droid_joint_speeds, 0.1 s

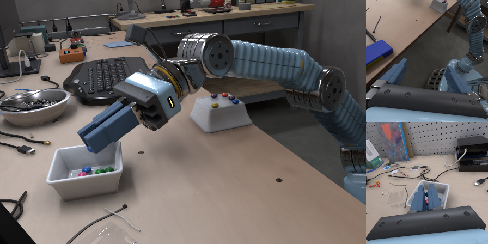R joints -31 47 -20 35 1 36 174, 783 -5 968, 89 31 -34, 33 -94 1, 13. L joints -26 -10 -39 82 28 94 105, 392 296 944, 27 -76 -59, -91 -40 9, 94. Torso joints 241. Camera 789 437 1165, -27 -88 -39, -95 32 -6

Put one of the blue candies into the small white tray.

[0.03, 0.03, 0.02, 0.14, 0.02, -0.18, -0.03, 0.90, 0.00, -0.01, 0.01, 0.01, -0.01, 0.00, 0.00, 0.00, 0.000]
